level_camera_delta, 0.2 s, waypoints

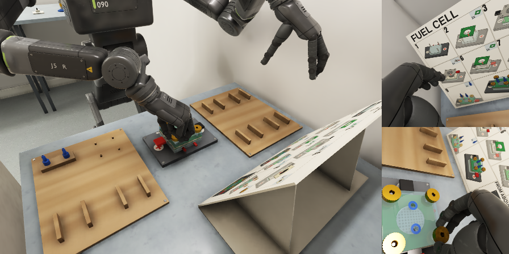R -30 386 427, 0 100 1, 100 0 -5, 17, tips 13 30 124, 24 62 125, 5 62 125, -10 40 60, -21 39 55. L 241 211 489, -1 100 0, -80 0 59, 96, tips 15 12 123, 21 -106 124, 4 -106 125, -13 -107 122, -28 -105 102. Base. Camera 446, 2 64 77, 100 -3 0

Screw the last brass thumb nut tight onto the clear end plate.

R501500501500543500486t504517495i499491497m500491496r500501497l500500499 L500500500t500500500i500500500m500500500r500501500l500500500 B500500500
